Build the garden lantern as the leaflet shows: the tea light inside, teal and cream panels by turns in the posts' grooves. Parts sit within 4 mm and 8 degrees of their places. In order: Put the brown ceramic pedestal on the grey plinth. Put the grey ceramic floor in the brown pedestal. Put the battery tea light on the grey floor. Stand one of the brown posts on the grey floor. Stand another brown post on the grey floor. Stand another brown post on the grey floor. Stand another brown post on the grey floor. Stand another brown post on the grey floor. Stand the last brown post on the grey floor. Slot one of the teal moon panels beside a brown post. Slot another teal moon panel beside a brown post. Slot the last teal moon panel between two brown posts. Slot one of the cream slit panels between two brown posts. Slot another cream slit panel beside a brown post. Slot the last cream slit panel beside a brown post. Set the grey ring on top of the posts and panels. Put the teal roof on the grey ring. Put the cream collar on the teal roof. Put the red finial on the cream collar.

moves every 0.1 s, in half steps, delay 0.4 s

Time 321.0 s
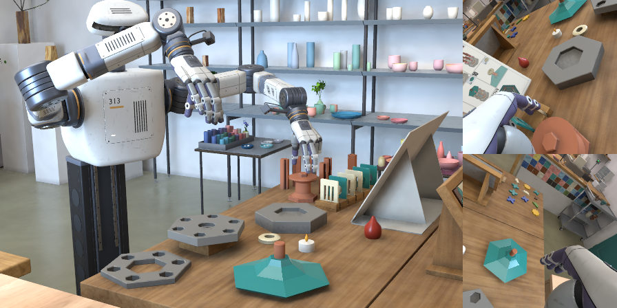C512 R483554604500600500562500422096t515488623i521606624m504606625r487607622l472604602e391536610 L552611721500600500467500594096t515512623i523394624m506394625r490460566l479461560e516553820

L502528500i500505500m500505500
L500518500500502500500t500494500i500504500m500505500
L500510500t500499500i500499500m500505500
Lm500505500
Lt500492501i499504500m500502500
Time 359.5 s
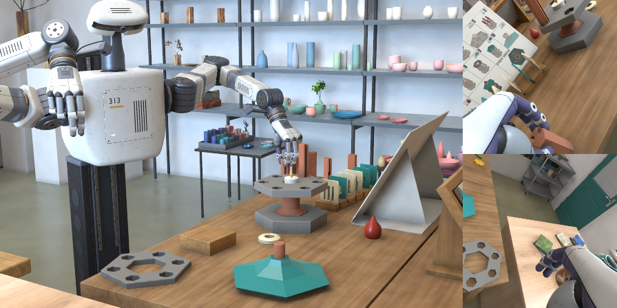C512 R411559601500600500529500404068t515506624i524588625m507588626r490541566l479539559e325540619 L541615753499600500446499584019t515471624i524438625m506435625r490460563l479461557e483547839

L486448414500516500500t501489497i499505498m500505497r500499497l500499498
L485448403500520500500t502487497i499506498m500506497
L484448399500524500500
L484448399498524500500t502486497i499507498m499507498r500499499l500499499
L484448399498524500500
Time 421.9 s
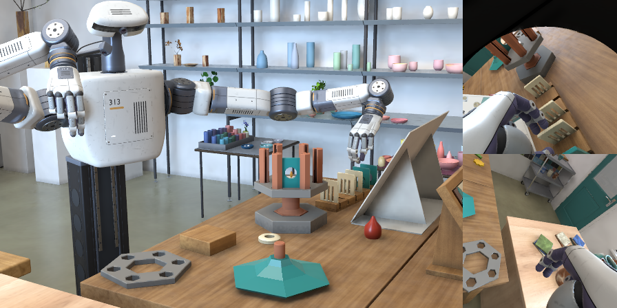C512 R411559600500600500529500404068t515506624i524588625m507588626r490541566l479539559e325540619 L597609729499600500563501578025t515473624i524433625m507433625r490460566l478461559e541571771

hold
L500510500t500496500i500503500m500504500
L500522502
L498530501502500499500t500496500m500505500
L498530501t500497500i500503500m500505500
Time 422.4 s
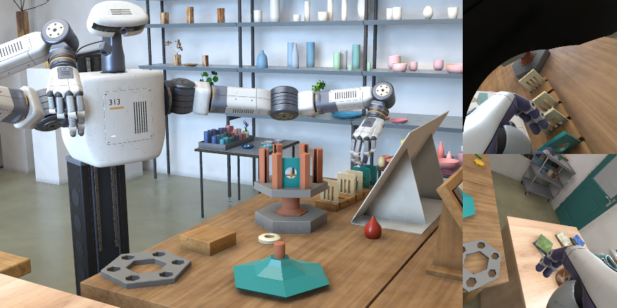C512 R411559601500600500529500404068t515506624i524588625m507588626r490541566l479539559e325540619 L599611732500600500564500577025t515473624i524433625m507433625r490460566l478461559e541570767

L498522500t499497500m500505500
L500516500t499497500i500503500m500505500
Lt500497500i500503500m500505500
Lt500496500i500503500m500505500
Lt500496500i500503500m500505500
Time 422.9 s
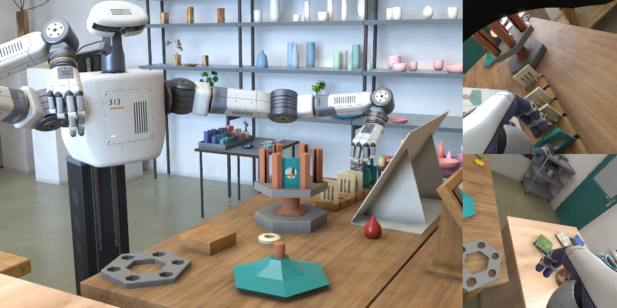C512 R411559601500600500529500404068t515506624i524588625m507588626r490541566l479539559e325540619 L599617732500600501564499577015t516468624i524437625m507439625r490460566l478461559e541572769

Lt500496500i500503500m500505500
Lt500501500i500504501m499500500
hold
Li500505500m500499499
Lt500497499i499502499m500502499
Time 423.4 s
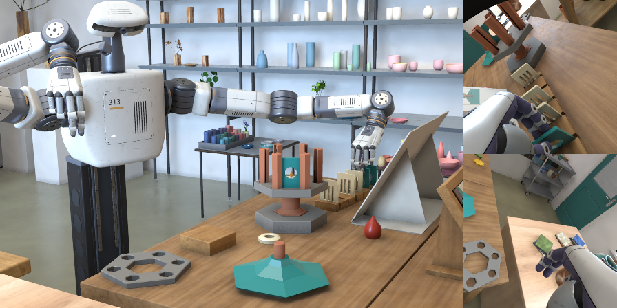C512 R411559601500600500529500404068t515506624i524588625m507588626r490541566l479539559e325540619 L599618732500600501564499577005t515464624i524442625m507446626r490460566l478461559e541573768

Lt501492498i499503498m500504498r500500499
Lt501488497i499503498m500506498r500500497l501500497
Lt501487496i499505498m500506497
L500492500t501489496r500500497
L500476500t501490497r500500497l501499498
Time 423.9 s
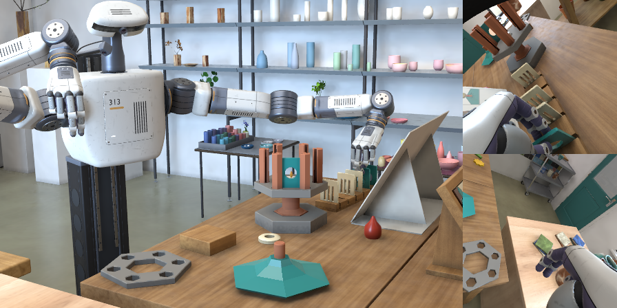C512 R411559601500600500529500404068t515506624i524588625m507588626r490541566l479539559e325540619 L599618732500600501564499577004t515465624i524446625m506446625r490460566l478461559e541573768

L500452500m499506497r500500497l501499498
L498426500500502500500r500500497l500500498
L491408487500504500500r500500497l500500498
L477400469500510500500e503464497
L462410447500514502500r500499498l500499498e500472498
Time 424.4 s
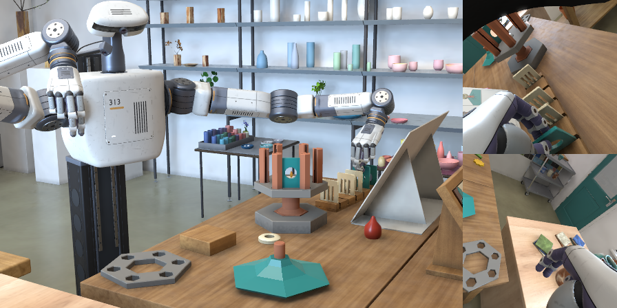C512 R411559600500600500529500404068t515506624i524588625m507588626r490541566l479539559e325540619 L599615732500600501564499577002t515463624i524446625m507447625r490460562l479460555e541572769

Re500500500 L447424431500516502500e500482498
L439436421500516502500e502488490
L434438416500518502500r499499499l500499499e502482484
L434444418500518502500e502484476
L435440414498518501500e501476463
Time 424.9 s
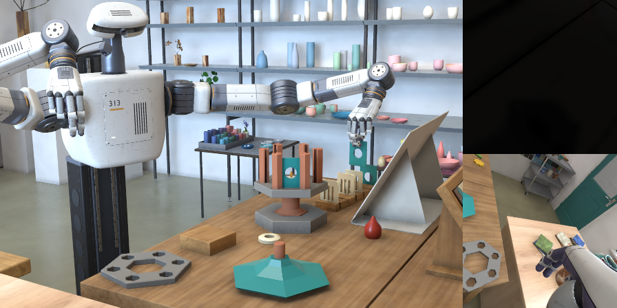C512 R411559601500600500529500404068t515506624i524588625m507588626r490541566l479539559e326541619 L594594725500600501569499572002t515463624i524446625m507447625r491460558l479460552e542565768

L435440414500516502500t500489496r500499499e500472459
L435440414500516502500e499464452
L434442416500518502500e497464446
L435442414500518502500e492462440
L436450416500516502500e491468436
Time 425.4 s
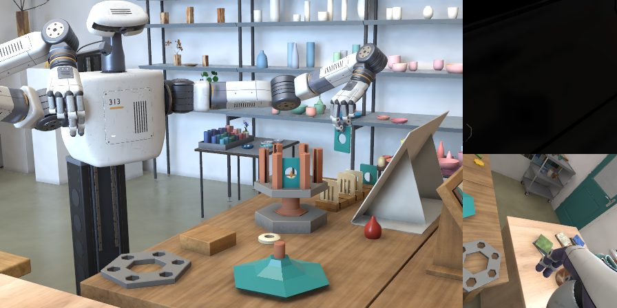C512 R411559600500600500529500404068t515506624i524588625m507588626r490541566l479539559e325540619 L578578704500600500580500561002t515463624i524446625m507447625r490459557l478458551e542560763

L440464419500514502500e488476441
L446482429500510502500
L453500439498506501500
L464510454498504501500
L473512467
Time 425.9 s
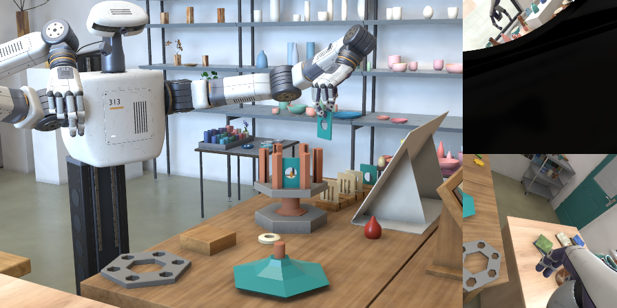C512 R411559600500600500529500404068t515506624i524588625m507588626r490541566l479539559e325540619 L562565683499600501588501548001t515463624i524446625m507447625r490458556l478458551e541551749

L484508480500502500500
L494504490
hold
Li499504499m499507497r500499499
hold
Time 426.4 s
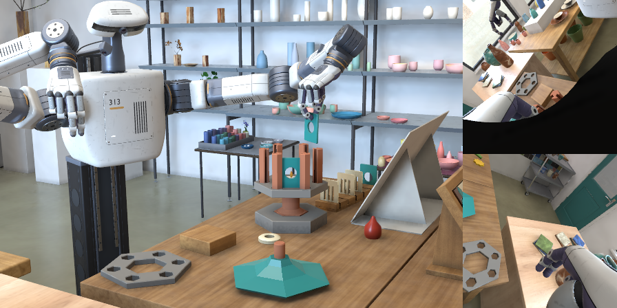C512 R411559600500600500529500404068t515506624i524588625m507588626r490541566l479539559e325540619 L552565670498600500590502544001t515463624i524446625m507447625r490458556l478458551e540551740

L500500502
L495500503 B501501500
L491500504 B504502500
L486500507 B508503500
L483500510 B510504500
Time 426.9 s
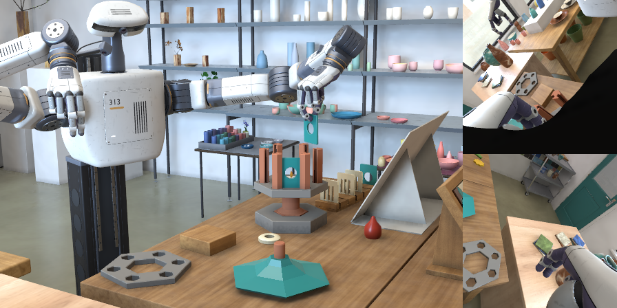C512 R411559601500600500529500404068t515506624i524588625m507588626r490541566l479539559e325540619 L552566669498600500590502544001t515463624i524446625m506447625r490457556l478458551e539551739

L480502514 B512504500
L477500517 B513504500
L473498516 B514505500
L476500515 B513505500
L480500514 B511505500
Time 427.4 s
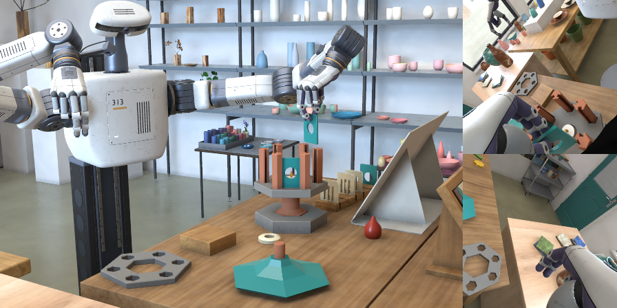C512 R414559599500600500529500404068t515506624i524588625m507588626r490541566l479539559e328540617 L552566669498600500590502544001t515463624i524446625m506447625r490457556l478458551e543552741

L483500512 B509504500
L485498509 B507502500
L489498503 B505501500
L494498500
hold
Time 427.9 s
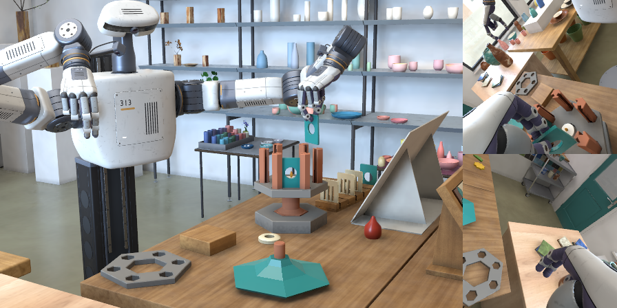C512 R420559595500600501529501404068t515506624i524588625m507588626r490541566l479539559e334540614 L552566669498600500590502544001t515463624i524446626m506447625r490457556l478458551e550555743

hold
hold
hold
hold
hold
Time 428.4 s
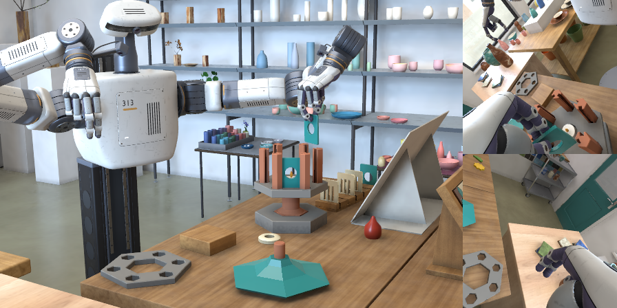C512 R422559594500600500529500404068t515506624i524588625m507588626r490541566l479539559e336540612 L552566669498600500590502544001t515463624i524446626m506447625r490457556l478458551e552555743

hold
hold
L500502500500504502500t499490497
L500504500501508504500
L500504500501512504500
L500504502501512504500
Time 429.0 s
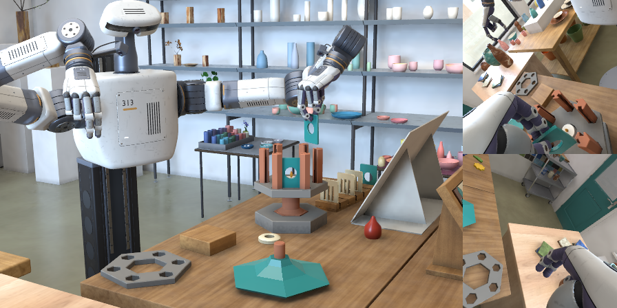C512 R422559594500600500529500404068t515506624i524588625m507588626r490541566l479539559e336540612 L552565669498600500590502544001t515463624i524446626m506447625r490457556l478458551e552555743

L500506502501510502500
L500510500
L500512500
L500514500
L500512500
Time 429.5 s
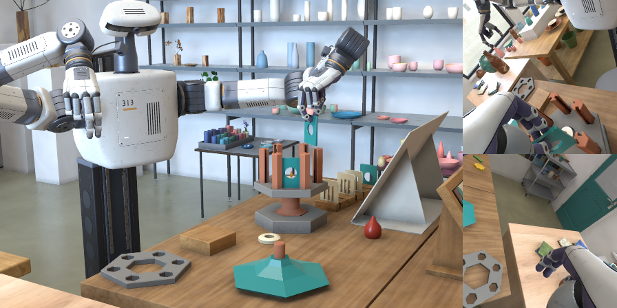C512 R422559594500600500529500404068t515506624i524588625m507588626r490541566l479539559e336540612 L552566669495600501593505537002t514463624i524446625m506447625r490457556l478458551e552556741

L500508500
L500504500
hold
hold
L500502500
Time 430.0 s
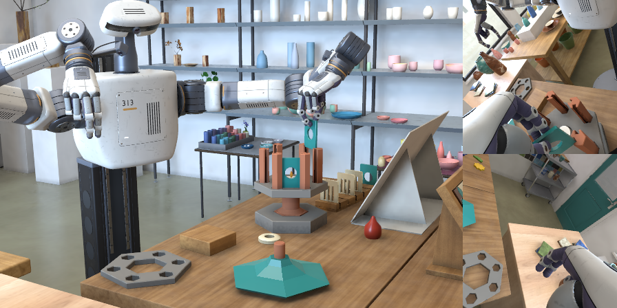C512 R422559594500600500529500404068t515506624i524588625m507588626r490541566l479539559e336540612 L552569669495600501593504536002t514463624i524446625m506447625r490457556l478458551e552557741

L500516500
L500534500500498502500
L500552500
L500562502
L500564502
L500560500e500522515
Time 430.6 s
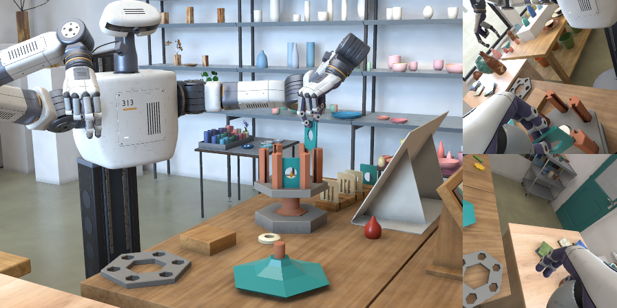C512 R422559594500600500529500404068t515506624i524588625m507588626r490541566l479539559e336540612 L552571669495600501593504536002t514463624i524446625m506447625r490457556l478458551e552558741

L500548500e501512511
L500536500
L500524500
L500514500
hold
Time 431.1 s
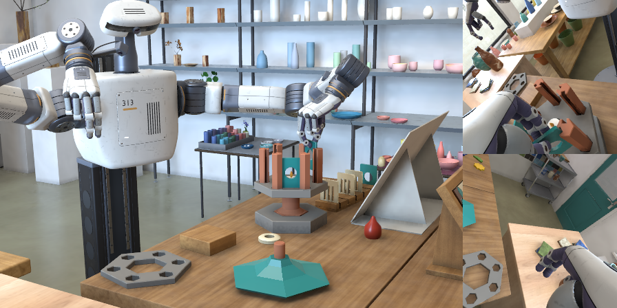C512 R422559594500600500529500404068t515506624i524588625m507588626r490541566l479539559e336540612 L552585669494600501593505536002t514463624i524446625m506447625r490457556l478458551e552565745

hold
L500502500
hold
hold
Lt500495498i500502499m500504498
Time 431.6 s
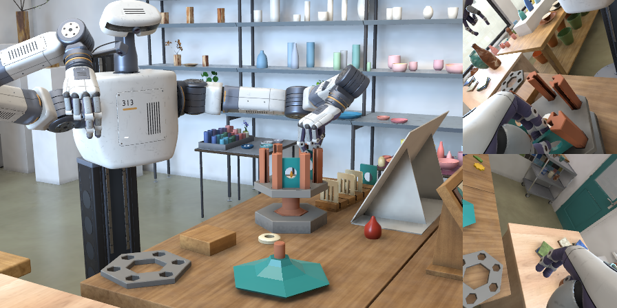C512 R422559594500600500529500404068t515506624i524588625m507588626r490541566l479539559e336540612 L552591670494600501593505536001t514463624i524446625m506447625r490457556l478458551e552567747

L500500500t501500500i500501500m500501500
L500496500t500502500i500498500m500498500
L500490500t500504500i500495500m500495500
L500480498t500510500i500487500m500487500r500501502l500501501
L500466500i500489500m500488500r500503503l500502504
L501444502t500505500i500493500r500502506l500501503
L506430510500498498500r500501504l501501505
L527436533500492498500
L549458562500488498500r500500502l500500503
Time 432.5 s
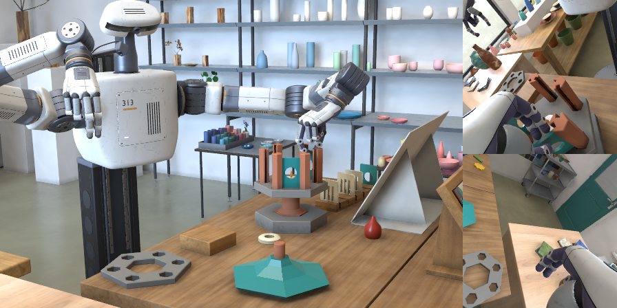C512 R422559594500600500529500404068t515506624i524588625m507588626r490541566l479539559e336540612 L552588669494600501593505537017t515471624i524437626m506438625r490458557l478459552e552566746

L565494580500484498500r500500502l500500502e502496565
L567524585500482498500r500500502l500500502e500502576
L566544584500482498500r500500502
L564548584500482498500r500500502
L564548584500480498500r500500502
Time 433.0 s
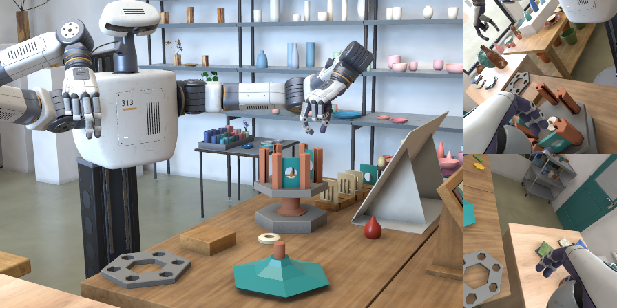C512 R421559594500600500529500404068t515506624i524588625m507588626r490541566l479539559e336540612 L558575678495600501591504542025t515473624i524433625m506433625r490460562l478460557e553561748

L564548582500480498500
L566550584501480496500
L564550584501482496500
L564548584501480496500
L564548582500480498500
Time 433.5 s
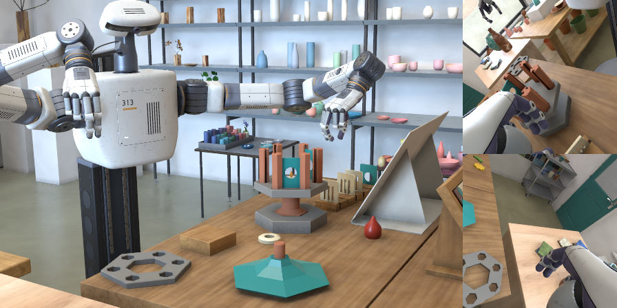C512 R422559594500600500529500404068t515506624i524588625m507588626r490541566l479539559e336540612 L574585699496600500583503556025t515473624i524433625m506433625r490460565l478460559e552563767

L564548582500480498500
L564548582500482498500e493500521
L559544577501484496500e497496514
L553540569501488496500
L544534556502492499500
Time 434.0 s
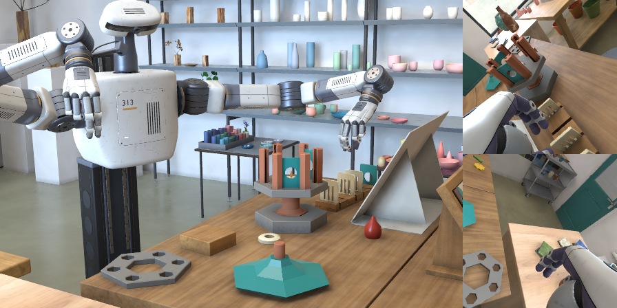C512 R422559594500600500529500404068t515506624i524588625m507588626r490541566l479539559e336540612 L590598719498600500572501569025t515473624i524433625m506433625r490460566l478460559e548565779

L536528546502494499500
L529520534
L520514526
L511508513500500500500
hold
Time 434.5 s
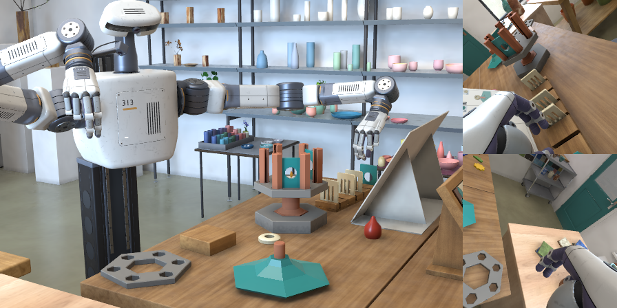C512 R422559594500600500529500404068t515506624i524588625m507588626r490541566l479539559e336540612 L603608737500600501564500577025t515473624i524433625m506433625r490460566l478460559e548566781

hold
L500500500
hold
L500506500t500495500i500505500m500505500
L500518500
L498530500t500495500i500505500m500505500
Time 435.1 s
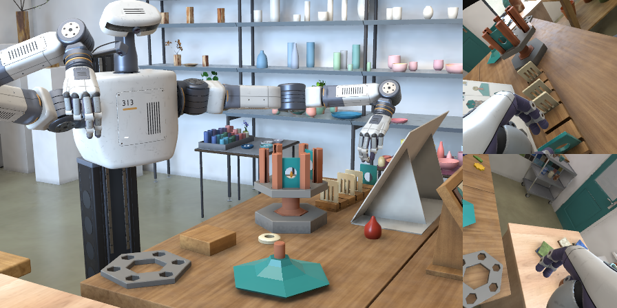C512 R422559594500600500529500404068t515506624i524588625m507588626r490541566l479539559e336540612 L607610741500600501563499578025t515473624i524433625m506433625r490460566l478460559e549566778

L498534501500502500500t500496500i500506500m500505500
L500528502t500496500i500505500m500505500
L500520500t500496500i500506500m500505500
L500514500t500496500i500506500m500505500
L500506500t500496500i500506500m500505500
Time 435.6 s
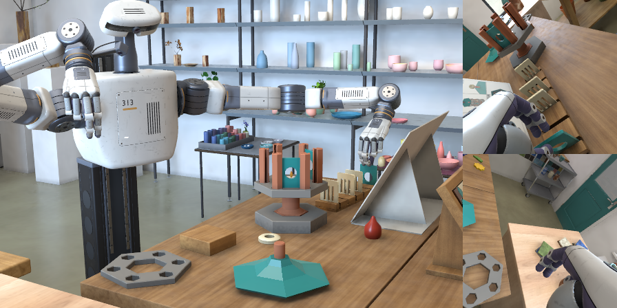C512 R422559594500600500529500404068t515506624i524588625m507588626r490541566l479539559e336540612 L607615741500600501563499578015t515468624i524439626m506438625r490460566l478460559e549567778

Li500505500m500505500
Lt500497499i499502499m500501499
Lt501492497i498504498m500502498r500500498l501500499
L500502500t501487495i498505497m500504497r500500497l501500497
Li499504497
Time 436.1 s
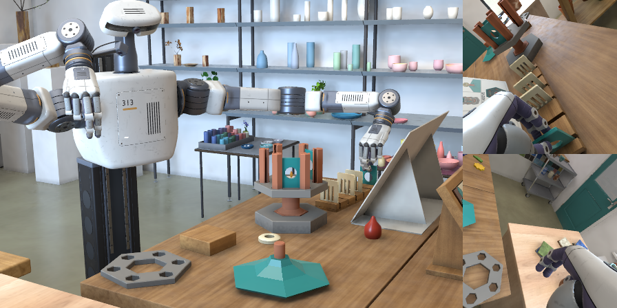C512 R422559594500600500529500404068t515506624i524588625m507588626r490541566l479539559e336540612 L607618741500600501564499577003t515464625i524446626m506446626r490460566l478460559e548569778

Lm500503499r500500497
Lr500500497l500500498
L500498500l500500498
L500486500i499506498m499504498r500500497l500500498
L498468500l500499498
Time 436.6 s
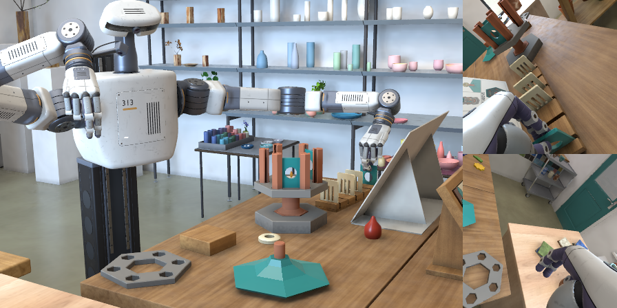C512 R422559594500600500529500404068t515506624i524588625m507588626r490541566l479539559e336540612 L607618741500600501564499577001t515464624i523447626m507447625r490460563l479460557e548569778

L491446494500496500500r500499497l500499498
L482430483500490500500
L464418470500482500500t502489497l500499498
L450416459498472500500r499499499
L442424452498464501500
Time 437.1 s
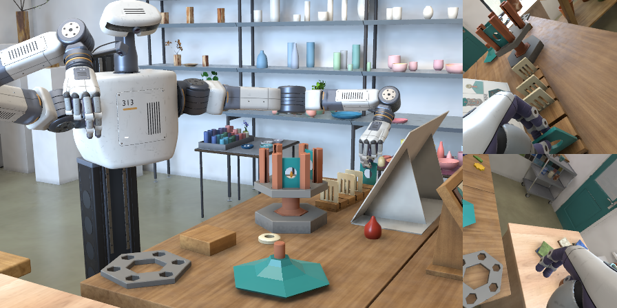C512 R422559594500600500529500404068t515506624i524588625m507588626r490541566l479539559e336540612 L607615741500600501563499577001t515463624i524447626m506446625r490460559l479460554e548568778

L438432450498462501500
L440444450500460502500r500499499
L442452451498460501500
L444458451498460501500
L444458453498460501500
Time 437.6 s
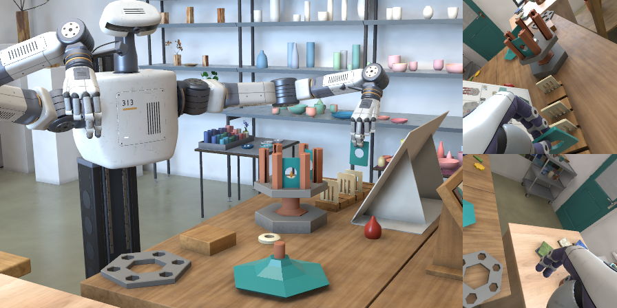C512 R422559594500600500529500404068t515506624i524588625m507588626r490541566l479539559e336540612 L596595732500600501546499589001t515463624i524446626m506446625r490459557l478458551e544563791

L442460451498460501500
L442460451498460501500
L442460451498460501500
L442460452498458501500
L442462452500460502500
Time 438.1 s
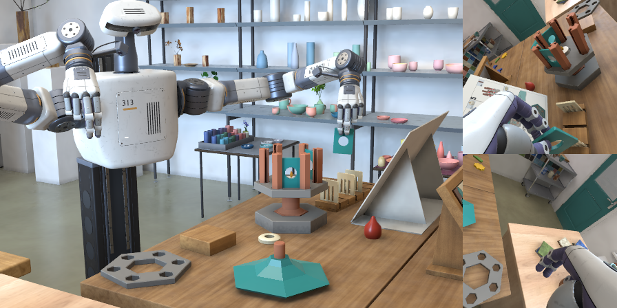C512 R422559594500600500529500404068t515506624i524588625m507588626r490541566l479539559e336540612 L582584720500600500513500599001t515463624i524446626m506446625r490458556l478458551e537559801

L442460451500460502500
L443460449498460500500
L441462448498458500500
Re500502500 L440464450500460500500e532498446
L440466450500460502500e537494433
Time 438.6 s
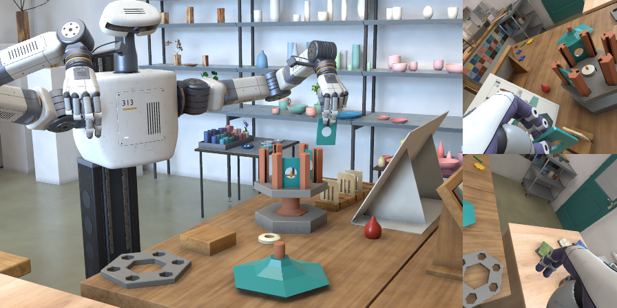C512 R422559594500600500529500404068t515506624i524588625m507588626r490541566l479539559e336540612 L567574708500600499479501598001t515463624i524446626m506446625r490458556l478458551e536558803

L439470448500460500500
L435480445500460502500
L433488440500460500500
L427494436500460500500
L425498436498464500500e520464386
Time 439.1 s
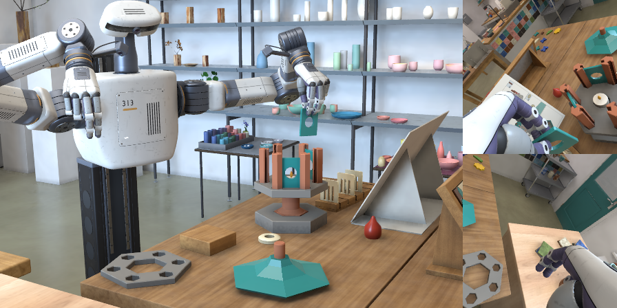C512 R422559594500600500529500404068t515506624i524588625m507588626r490541566l479539559e336540612 L553565695501600498447502585001t515463624i524446626m506446625r490458556l478458551e543559791

L428502441498468500500e508448401
L440508450500478500500e500448424
L452512461501486502500e498458444
L466512471500492502500e495468462
L476510480e496480474
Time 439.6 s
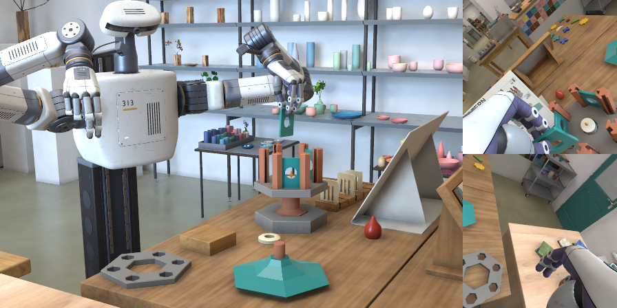C512 R422559594500600500529500404068t515506624i524588625m507588626r490541566l479539559e336540612 L536563680502600497423503563001t515463624i524446626m506446625r490458556l478458551e552555765

L486506488500498500500e498488485
Le500496494
hold
hold
hold
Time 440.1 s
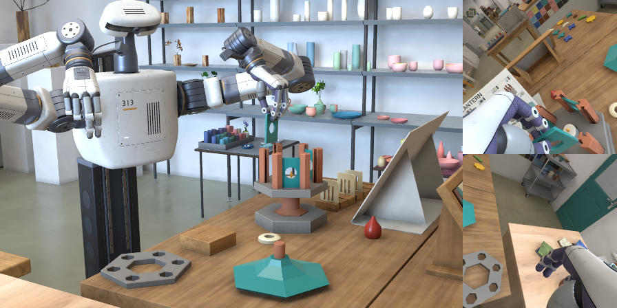C512 R422559594500600500529500404068t515506624i524588625m507588626r490541566l479539559e336540612 L526565672502600498417503555001t515463624i524446626m506446625r490458556l478458551e551545751

L500504498503500497500
L499508496507498496500e497488487
L499512498507498496500e496486491
L498512500e498488501
L500512500e499492506
L500512500e499494506
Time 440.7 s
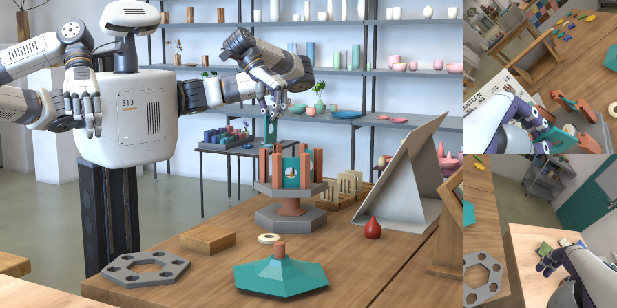C512 R422559594500600500529500404068t515506624i524588625m507588626r490541566l479539559e336540612 L526566672502600498417503555001t515463624i524446626m506446625r490458556l478458551e551544750

L500512500e499496506
L500508500e499496506
hold
hold
L498518501e499498504
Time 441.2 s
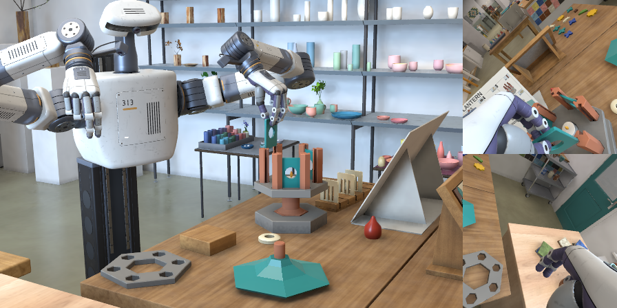C512 R422559594500600500529500404068t515506624i524588625m507588626r490541566l479539559e336540612 L525569671504600501416503554001t515463624i524446626m506446625r490458556l478458551e551541749

L498536500e500498508
L500554500e502508509
L500560500e505520505
L500564500e505524503
L500558500
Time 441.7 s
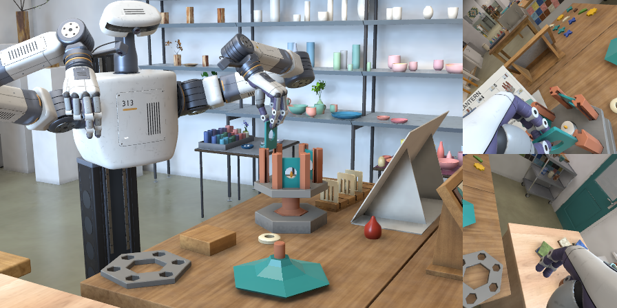C512 R422559594500600500529500404068t515506624i524588625m507588626r490541566l479539559e336540612 L525571671504600501416503554001t515463624i524446626m506446625r490458556l478458551e550541750

L500548500
L500536500
L500524500
L500516500
L500508500
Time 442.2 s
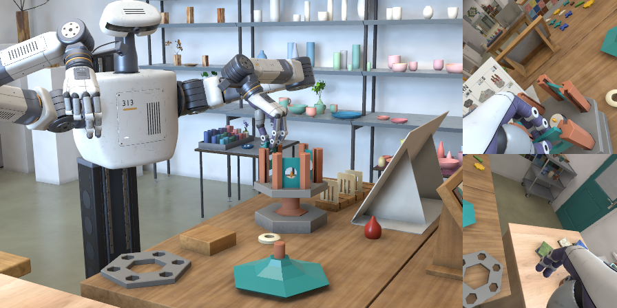C512 R422559594500600500529500404068t515506624i524588625m507588626r490541566l479539559e336540612 L525585671504600502416503554001t515463624i524446626m506446625r490458556l478458551e551545752

hold
hold
hold
Lt501495498i499504498m500502499
L500500500t500501500i500500501m500501500
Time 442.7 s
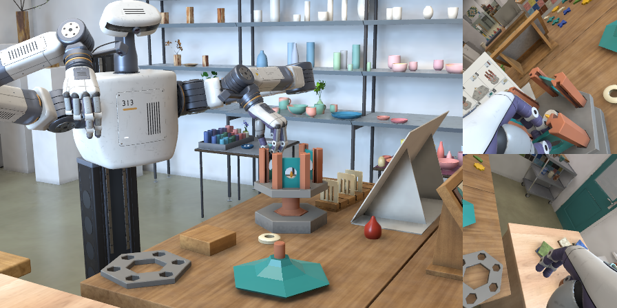C512 R422559594500600500529500404068t515506624i524588625m507588626r490541566l479539559e336540612 L525591671504600501416503554001t515463624i524446626m506446625r490458556l478458551e552548752

L500496500t500502500i500498500m500498500
L500490500t500504500i500496500m500495500
L500480500t500510500i501487499m500488500r500501502l500501501
L502468500i500487499r500503503l500501504
L509450504500506500500t500505500i499491499r500501506l500501503
L520436511500512500500i499498500r500501504l501501505
L536446521500524500500r500500503l500500503
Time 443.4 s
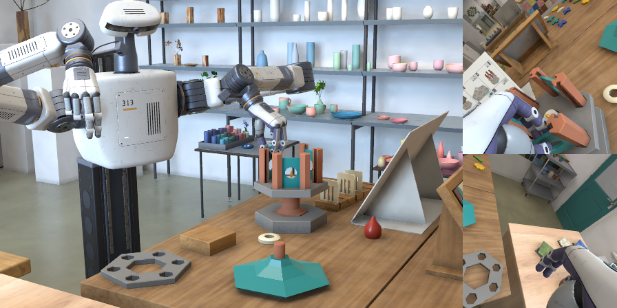C512 R422559594500600500529500404068t515506624i524588625m507588626r490541566l479539559e336540612 L525590671504600502416503554006t515465624i524445626m506444625r490458556l478458551e552547752

L547466526500534500500r500500502l500500503
L552482530500540500500r500500502l500500502
L550490529500540502500r500500502
L549496527500540502500r500500502
L548498524500540502500r500500502
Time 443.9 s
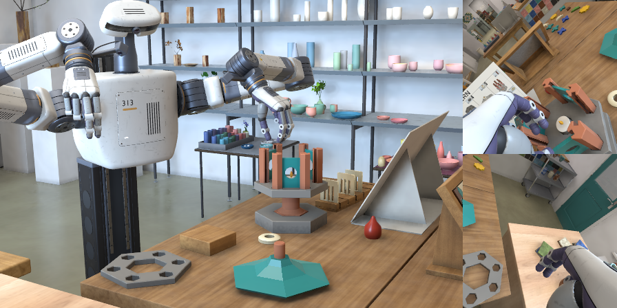C512 R421559594500600500529500404068t515506624i524588625m507588626r490541566l479539559e336540612 L529579673504600501421503561025t515473624i524433625m506433625r490460562l478460557e551545758

L546502524500540500500l501501501
L545504526500540500500
L545508526500540500500
L544510523500540502500
L542514523500540500500
